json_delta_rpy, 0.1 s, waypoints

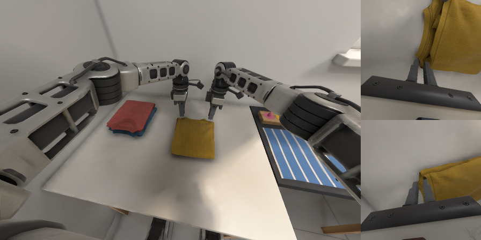R 567 -59 47, -12 8 -99, -99 0 12, 14. L 567 80 45, -12 -7 -99, -99 0 12, 14. Base. Camera 120 14 438, 70 12 -70, 17 -99 0

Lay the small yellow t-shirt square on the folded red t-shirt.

{"right": {"position": {"x": -0.8, "y": 0.5, "z": 8.2}}, "left": {"position": {"x": -0.4, "y": 0.2, "z": 8.5}}, "base": {"forward": 0.1, "left": 0.0, "turn_left": 0.0}}
